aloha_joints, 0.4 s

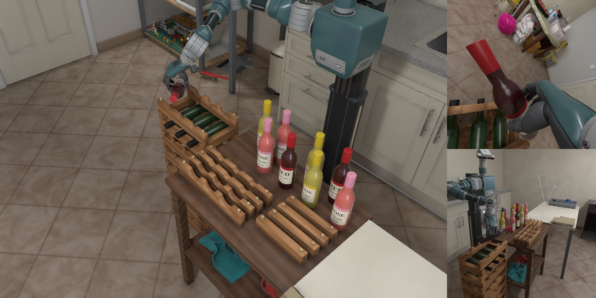R joints 97 83 -113 109 50 -73 69, 460 -464 183, -20 -12 -97, 79 -61 -9, 52, tips 21 13 127, 25 80 126, 3 79 126, -16 71 120, -30 93 108. Torso joints 733. Base. Camera 1256 784 1146, -48 -57 -67, -76 65 -1
[1.700, 1.452, -1.972, 1.898, 0.876, -1.273, 1.199, 0.54, 0.021, 0.013, 0.127, 0.025, 0.080, 0.126, 0.003, 0.079, 0.126, -0.016, 0.071, 0.120, -0.030, 0.093, 0.108, 0.733, 0.000, 0.000, 0.000]

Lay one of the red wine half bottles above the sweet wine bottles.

[1.666, 1.436, -1.975, 1.894, 0.843, -1.515, 1.400, 0.39, 0.018, 0.050, 0.120, 0.024, 0.067, 0.125, 0.003, 0.068, 0.123, -0.015, 0.059, 0.117, -0.028, 0.093, 0.108, 0.733, 0.000, 0.000, 0.000]
